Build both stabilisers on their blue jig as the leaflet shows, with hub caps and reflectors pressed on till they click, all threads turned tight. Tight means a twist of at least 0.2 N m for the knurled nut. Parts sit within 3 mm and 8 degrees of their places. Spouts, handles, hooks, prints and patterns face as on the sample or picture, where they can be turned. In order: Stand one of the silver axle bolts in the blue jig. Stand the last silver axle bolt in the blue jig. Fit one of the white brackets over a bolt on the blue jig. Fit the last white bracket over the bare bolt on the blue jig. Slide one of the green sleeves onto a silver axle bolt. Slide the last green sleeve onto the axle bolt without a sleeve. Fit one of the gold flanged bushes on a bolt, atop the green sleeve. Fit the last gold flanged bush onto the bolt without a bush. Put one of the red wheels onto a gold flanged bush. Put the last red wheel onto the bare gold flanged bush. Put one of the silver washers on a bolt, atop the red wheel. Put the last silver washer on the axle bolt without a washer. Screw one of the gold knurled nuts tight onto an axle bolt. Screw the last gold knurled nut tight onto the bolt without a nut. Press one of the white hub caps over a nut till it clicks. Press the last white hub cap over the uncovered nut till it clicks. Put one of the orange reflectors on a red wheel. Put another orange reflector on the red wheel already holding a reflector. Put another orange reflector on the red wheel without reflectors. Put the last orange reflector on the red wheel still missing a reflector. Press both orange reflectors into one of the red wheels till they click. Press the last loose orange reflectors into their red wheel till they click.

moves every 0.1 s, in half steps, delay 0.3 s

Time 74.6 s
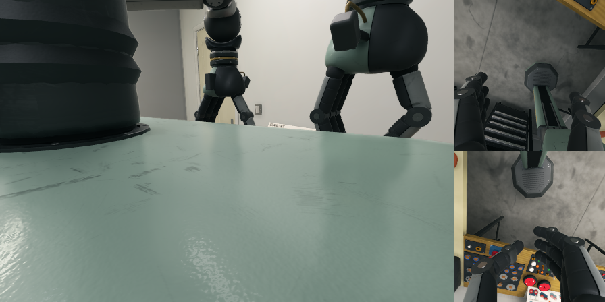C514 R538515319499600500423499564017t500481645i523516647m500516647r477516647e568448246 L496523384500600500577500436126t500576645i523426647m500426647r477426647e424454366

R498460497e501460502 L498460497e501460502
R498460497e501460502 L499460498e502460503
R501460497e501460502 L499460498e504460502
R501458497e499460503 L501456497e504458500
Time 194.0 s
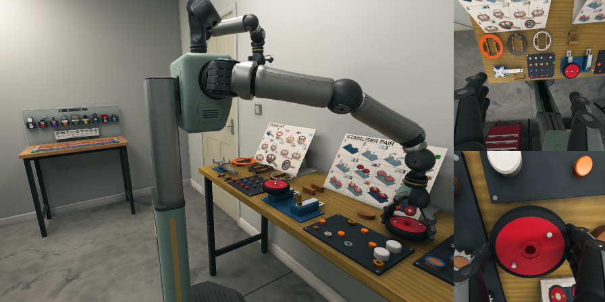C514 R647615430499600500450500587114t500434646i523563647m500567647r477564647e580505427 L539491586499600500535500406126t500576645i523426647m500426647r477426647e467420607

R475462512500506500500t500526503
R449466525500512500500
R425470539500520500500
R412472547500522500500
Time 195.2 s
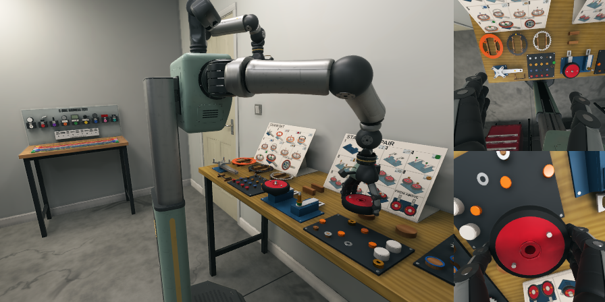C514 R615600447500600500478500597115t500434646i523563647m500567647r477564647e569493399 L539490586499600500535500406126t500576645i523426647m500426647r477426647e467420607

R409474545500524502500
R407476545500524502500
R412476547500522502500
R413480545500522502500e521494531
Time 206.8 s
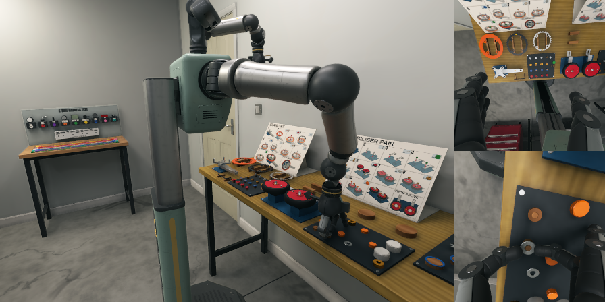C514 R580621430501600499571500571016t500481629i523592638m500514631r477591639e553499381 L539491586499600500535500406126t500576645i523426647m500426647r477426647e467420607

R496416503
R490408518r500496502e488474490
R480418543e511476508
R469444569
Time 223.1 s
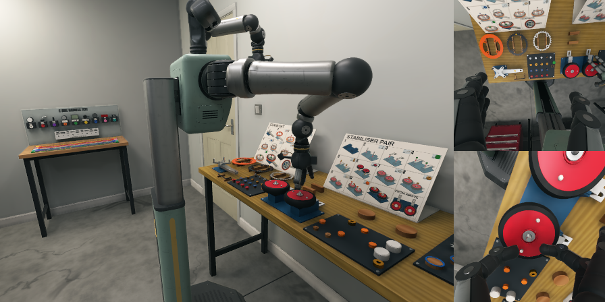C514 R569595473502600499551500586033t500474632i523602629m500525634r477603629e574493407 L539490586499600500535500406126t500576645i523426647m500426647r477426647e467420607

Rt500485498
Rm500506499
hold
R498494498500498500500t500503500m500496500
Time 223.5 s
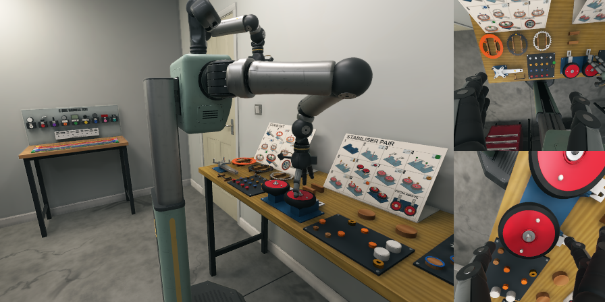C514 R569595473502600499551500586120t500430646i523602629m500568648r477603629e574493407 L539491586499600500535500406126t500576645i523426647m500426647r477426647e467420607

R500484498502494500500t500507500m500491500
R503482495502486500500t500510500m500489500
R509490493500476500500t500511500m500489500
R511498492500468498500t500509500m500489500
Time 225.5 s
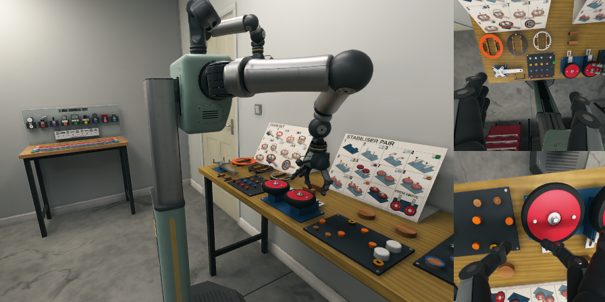C514 R581593465501600503453498588046t500463645i523602629m500526647r477603629e569490398 L539490586499600500535500406126t500576645i523426647m500426647r477426647e467420607

R513500490502462500500t500505500m500503500r500501499e498494498
R513500490502464500500
R513498492500464500500t500502499i500500499m500498499r500501500
R513498492500464500500t500501500i500501499m500501500r500500501
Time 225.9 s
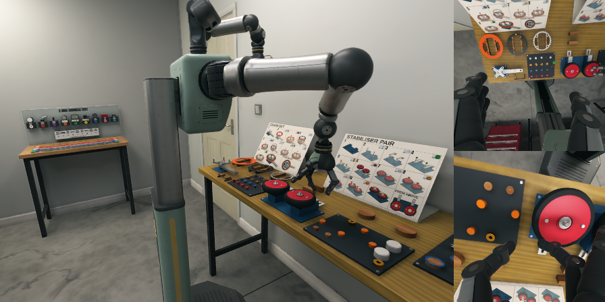C514 R584593463499600503428497570036t500469645i523602630m500522646r477601631e568489397 L539491586499600500535500406126t500576645i523426647m500426647r477426647e467420607

R513500492500464500500t500501500i500501499m500498500
R513500490500464498500t500505499i500500499m500494499r500497502
R513498490500462498500i500496503m500493498r500494505
R513498492500464500500t500500501i500504497m500503501r500501499
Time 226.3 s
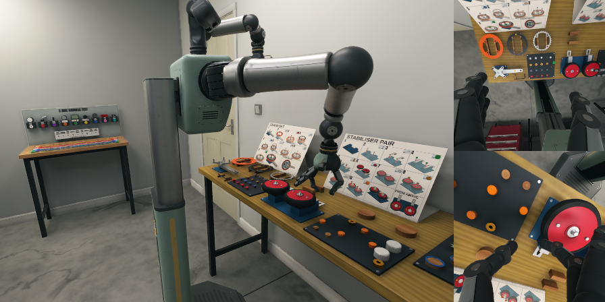C514 R588594461498600503412496547035t500472644i523600631m500524646r477602629e568489396 L539490586499600500535500406126t500576645i523426647m500426647r477426647e467421607

R513500492500464500500i500505495e506494511
R513500492498464500500t500498501i500508493e507492509
R513498492498464500500i500504496e507494509
R513498492500464500500i500503498m500501500e505494507
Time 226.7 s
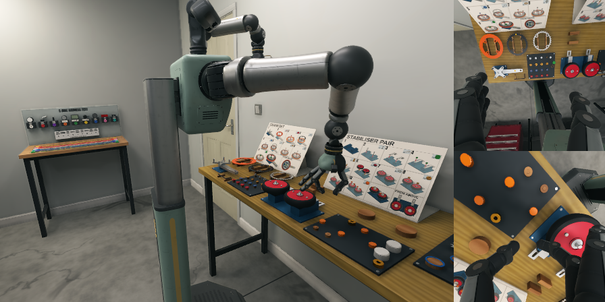C514 R591594459497600503402496521029t500474644i523597634m500521646r477600632e568488396 L539491586499600500535500406126t500576645i523426647m500426647r477426647e467421607

R513500492500464500500i500504496e505496507
R513500492500464500500i500504496e505498507
R513498492500464498500i500502498e505494509
R513498492500464498500
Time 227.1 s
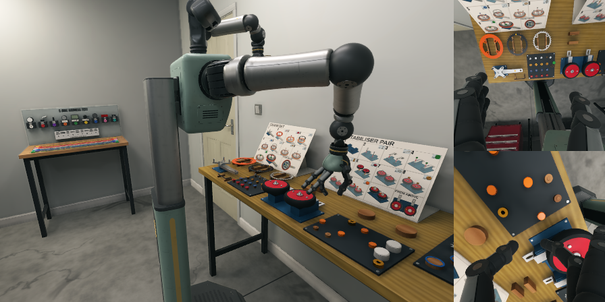C514 R594594457496600501400496494035t500473645i523600632m500526647r477602629e569487398 L539491586499600500535500406126t500576645i523426647m500426647r477426647e467420607

R513500492498462500500
R513500490498462500500
R513498492500464500500
R513498492500464498500
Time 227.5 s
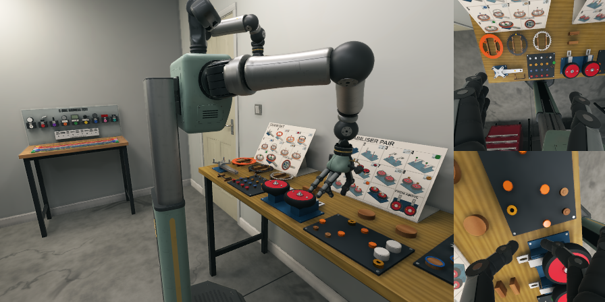C514 R598594455496600500406496466035t500473645i523603629m500526647r477602629e569485399 L539490586499600500535500406126t500576645i523426647m500426647r477426647e467420607

R513500492500464498500
R511500490498464500500
R513498492498464500500
R513498492500464498500
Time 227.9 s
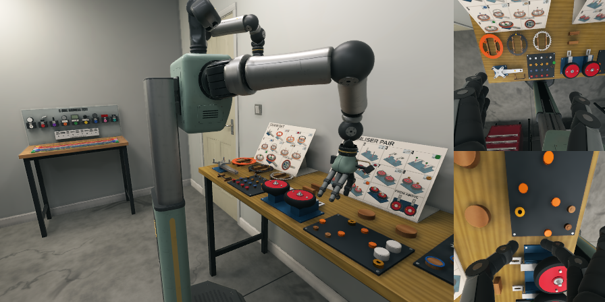C514 R601594453496600498419495441035t500473645i523603629m500526647r477602629e570485400 L539491586499600500535500406126t500576645i523426647m500426647r477426647e467420607

R513498492500464498500
R513500490498464500500
R513500492498464500500e505504505
R509498495500472498500
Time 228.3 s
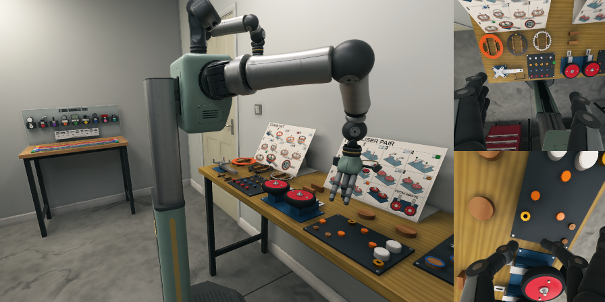C514 R605595451497600496438495421035t500473645i523603629m500526647r477602629e571484401 L539491586499600500535500406126t500576645i523426647m500426647r477426647e467420607

hold
R498498500500496500500
hold
hold
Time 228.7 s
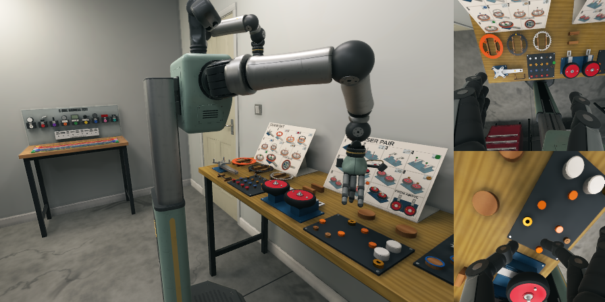C514 R607595449498600495458495409035t500473645i523603629m500526647r477602629e571484402 L539491586499600500535500406126t500576645i523426647m500426647r477426647e467420607

R503506495500486498500
R509518493500472498500
R507550493500476500500
R504576497500488500500e513550520
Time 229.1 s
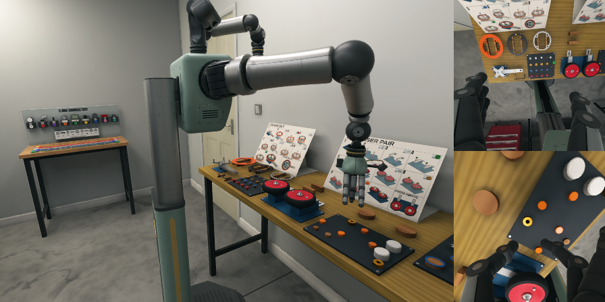C514 R608595449498600495460494409035t500473645i523603629m500526647r477602629e571484402 L539491586499600500535500406126t500576645i523426647m500426647r477426647e467420607

R500568498e510550517
R498544498
R498520500500500498500
R496508499
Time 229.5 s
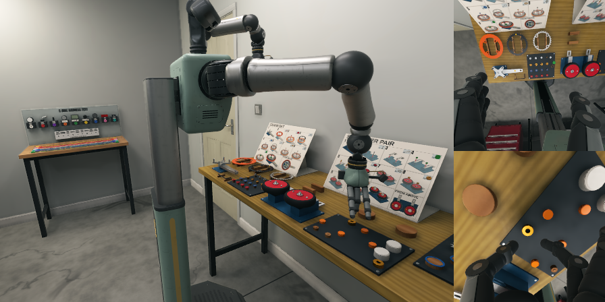C514 R609605448498600494473494404035t500473645i523603629m500526647r477602629e573490404 L539491586500600500535500406126t500576645i523426647m500426647r477426647e467420607

hold
R498498500
hold
hold
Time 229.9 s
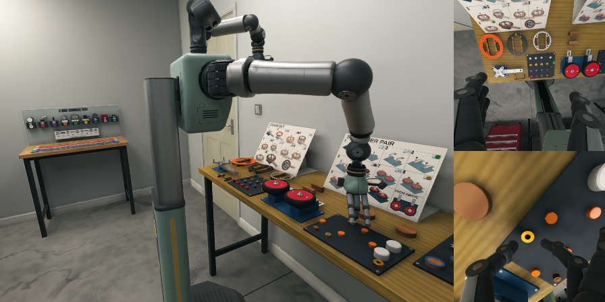C514 R609612448499600494474494404035t500473645i523603629m500526647r477602629e573494406 L539490586499600500535500406126t500576645i523426647m500426647r477426647e467420607

R498508500
R498518502t500502500m500498500
R498526500t500505500m500495500
R498526500m500495500
R498520500t500505500m500495500
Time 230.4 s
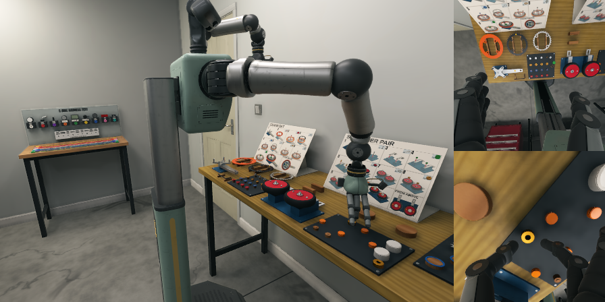C514 R609613448499600494474494404035t500473645i523603629m500526647r477602629e574494406 L539491586499600500535500406126t500576645i523426647m500426647r477426647e467420607

R500508500t500505500m500495500
R498502500t500504499i500499501m500495498r500499501
Rt500507498i500495504m500489497r500496503
Rt500510496i500494505m500484494r500494505
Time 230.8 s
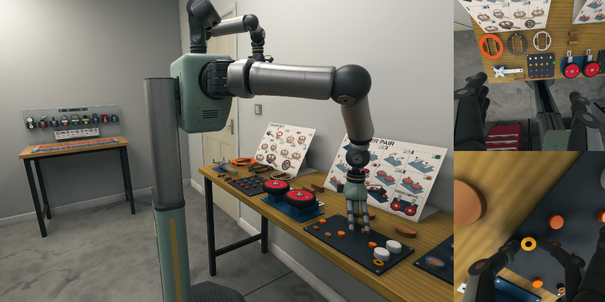C514 R609618448499600494474494404027t500477645i523603629m500522647r477602629e574497408 L539491586499600500535500406126t500576645i523426647m500426647r477426647e467420607

R496500499t500510496i500494505r500494505
Rt500511496i500494505r500494505
Ri500494505m500485495r500494505
R498494500t500510497i500493505r500493505
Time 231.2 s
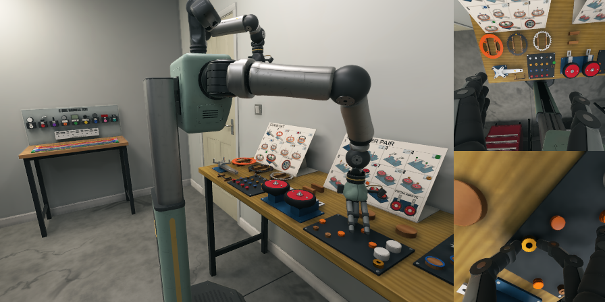C514 R610619448499600494474494404021t500479645i523599632m500518646r477599632e574498408 L539491586500600500535500406126t500576645i523426647m500426647r477426647e467420607

R498480500i500493504r500493504
R498460500i500494504r500493504
R496434503500498500500i500493504r500493504
R491418509500492500500i500493504m500484494r500493504
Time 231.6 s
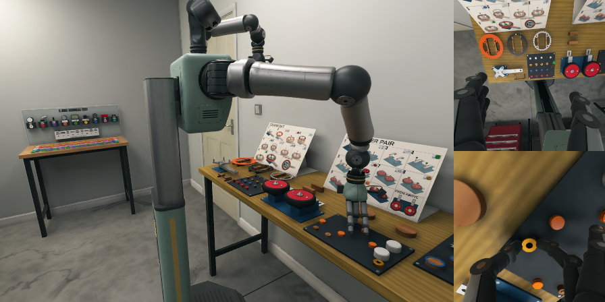C514 R609618448499600494474494404020t500480644i523593637m500518646r477592637e574498408 L539491586499600500535500406126t500576645i523426647m500426647r477426647e467420607

R478432519500482500500i500496502r500493504
R466456531500470500500i500497502
R461476536498464500500i500497501r500496502
R461486536498464500500
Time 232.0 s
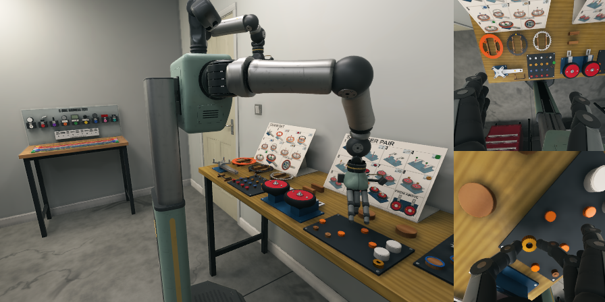C514 R609606449499600494476494403020t500480644i523584642m500518646r477584642e573491404 L539490586499600500535500406126t500576645i523426647m500426647r477426647e467420607

R459490536500464500500
R459490536500464500500i500498501e508490517
R459490536500464500500e511488523
R460488534500466502500e511488523
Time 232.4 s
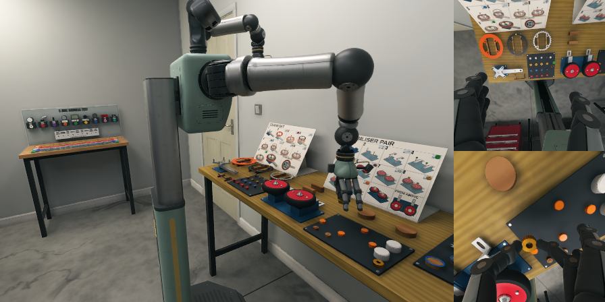C514 R601600456500600493500493400020t500480644i523580644m500518646r477579645e573488405 L539491586499600500535500406126t500576645i523426647m500426647r477426647e467420607

R461488536500466502500
R458492534500464500500
R459492536500464500500
R461488536500464500500
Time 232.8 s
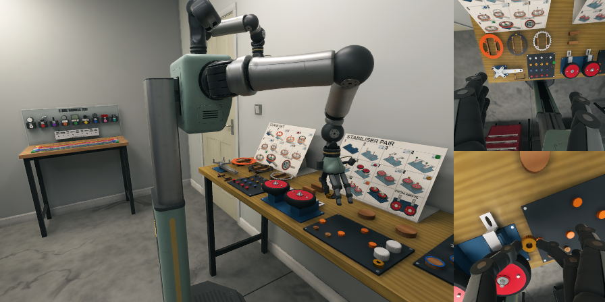C514 R593598464502600494527494404020t500480644i523578645m500518646r477578645e575486408 L539490586499600500535500406126t500576645i523426647m500426647r477426647e467420607

R460488534500464500500
R458490534500464500500
R460490534502464500500
R460490534502464500500
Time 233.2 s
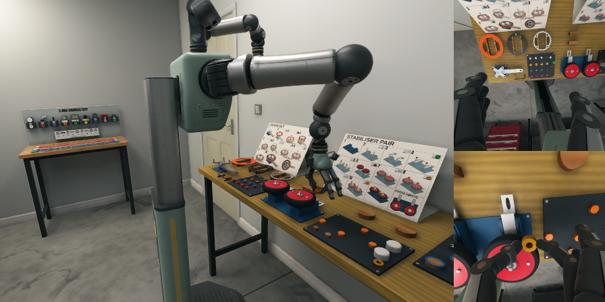C514 R585596472503600494552494415020t500480644i523578645m500518646r477578645e577485414 L539491586499600500535500406126t500576645i523426647m500426647r477426647e467420608

R460490534500466500500
R461488536500466500500
R461488536500464500500e509488549
R460490534500464500500
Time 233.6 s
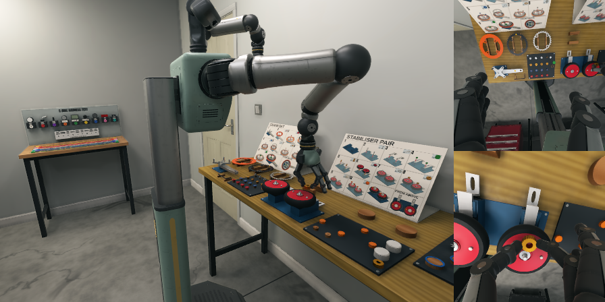C514 R577594480504600496574494432020t500480644i523578645m500518646r477578645e579484420 L539491586499600500535500406126t500576645i523426647m500426647r477426647e467420608

R460490534500464500500
R460488534500464500500
R460490534500466500500
R460490534500466500500
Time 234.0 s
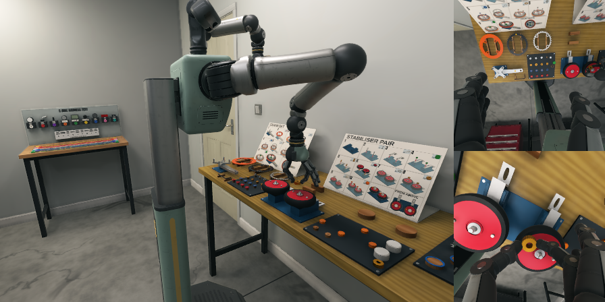C514 R569592487505600497587494452020t500480644i523578645m500518646r477578645e581482429 L539491586499600500535500406126t500576645i523426647m500426647r477426647e467421607

R460490534500464500500
R460490534500464500500
R462490532500466500500
R465492527500468500500
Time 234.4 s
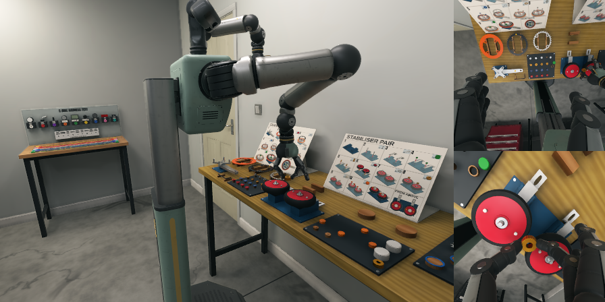C514 R561590495506600499597494477020t500480644i523578645m500518646r477578645e583481439 L539491586499600500535500406126t500576645i523426647m500426647r477426647e467421607

R477500520500478500500
R485508510500488500500
R492508503500494502500
R496504501
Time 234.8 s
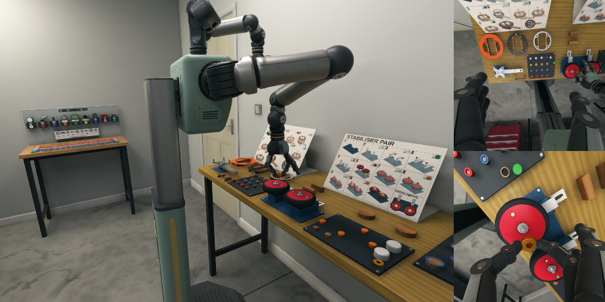C514 R553588502506600500600494503020t500480644i523578645m500518646r477578645e583480450 L539491586499600500535500406126t500576645i523426647m500426647r477426647e467421607

R498500498500500500500
hold
hold
hold
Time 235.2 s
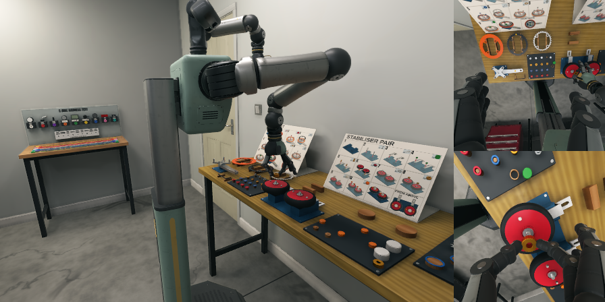C514 R550590505505600500599495512020t500480644i523578645m500518646r477578645e583481452 L539491587499600500535500406126t500576645i523426647m500426647r477426647e467421607

R500510500
R500522498
R498528498
R498524500
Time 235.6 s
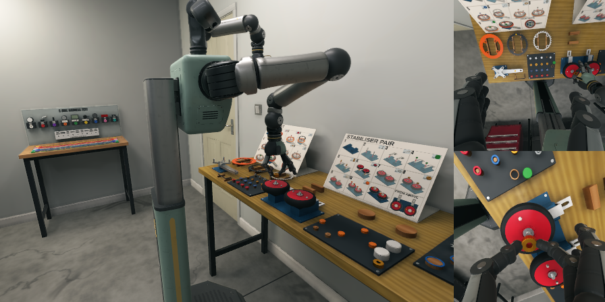C514 R550590505505600500599495512020t500480644i523578645m500518646r477578645e583481453 L539491586499600500535500406126t500576645i523426647m500426647r477426647e467421607

R498520498
R500512498
R498506498
hold
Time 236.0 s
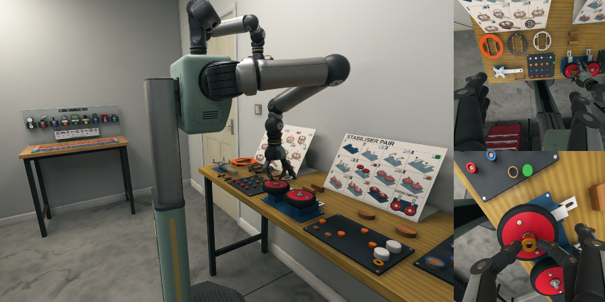C514 R550596505505600500599495512020t500480644i523578645m500518646r477578645e583485454 L539491586499600500535500406126t500576645i523426647m500426647r477426647e467421607

hold
hold
R500502498500514500500
R497502496502534500500e500504502
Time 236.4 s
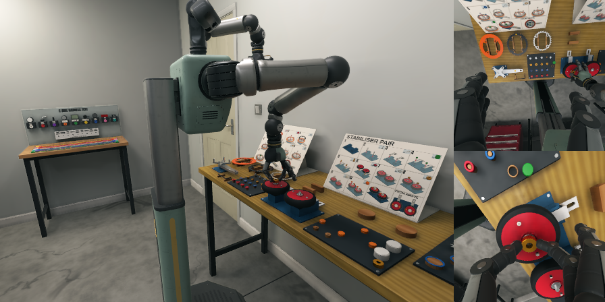C514 R550597505506600500599494512020t500480644i523578645m500518646r477578645e583487454 L539491586500600500535500406126t500576645i523426647m500426647r477426647e467421607

R497502496502564498500
R498502498500590498500
R498502500500600500500
R500502498500604500500
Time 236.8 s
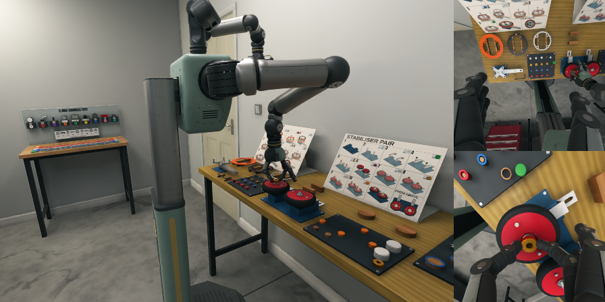C514 R550597505506600500600494494020t500480644i523578645m500518646r477578645e583487454 L539490586499600500535500406126t500576645i523426647m500426647r477426647e467420607

R500500498500604500500
R498502498500606500500e502506500
R498502498500604500500e501488504 Le503500495
R500500498500604500500
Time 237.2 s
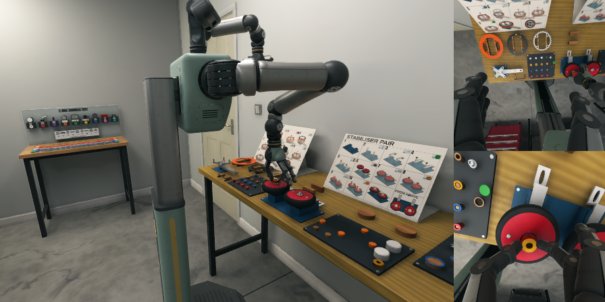C514 R550597505505600496576494436020t500480644i523578645m500518646r477578645e583490455 L539491587499600500535500406126t500576645i523426647m500426647r477426647e467420607

R500500498500604500500e502510486
R500502498502604500500
R499502496502604500500
R499500496500602500500
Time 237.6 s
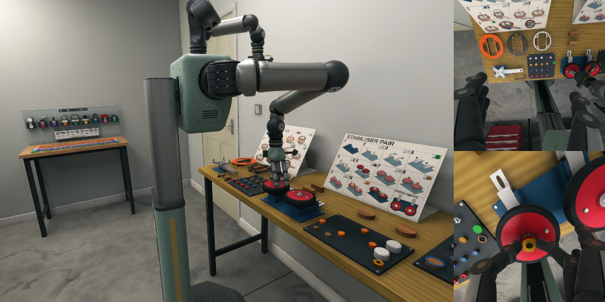C514 R550597505500600494500494400020t500480644i523578645m500518646r477578645e583490454 L539491587500600500535500406126t500576645i523426647m500426647r477426647e467420607

R499502496500604500500e501516476
R498502498500606500500e501506480
R498502498500606502500e500494486
R499500496500604502500
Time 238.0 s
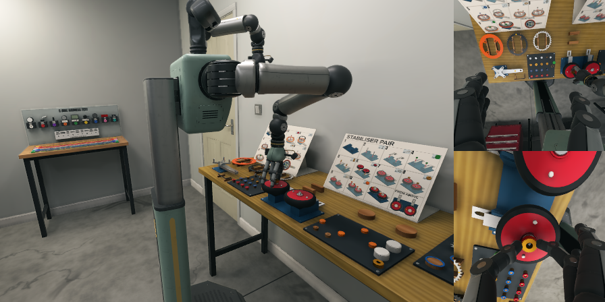C514 R550597505497600496430494429020t500480644i523578645m500518646r477578645e583494450 L539491586500600500535500406126t500576645i523426647m500426647r477426647e467420607

R499500496500604500500e499512478
R499502496500604500500
R497502496500602500500
R497500496500604500500e498514484
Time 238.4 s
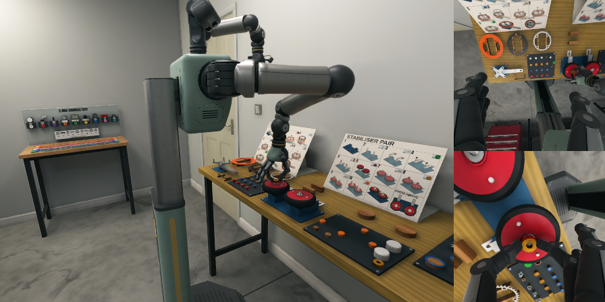C514 R550597504494600500400494499020t500480644i523578645m500518646r477578645e583494445 L539491587500600500535500406126t500576645i523426647m500426647r477426647e467420607

R498502498500604500500
R498502498500604500500e499510492
R498500498500604500500e501492504
R500502498500604500500e503490504
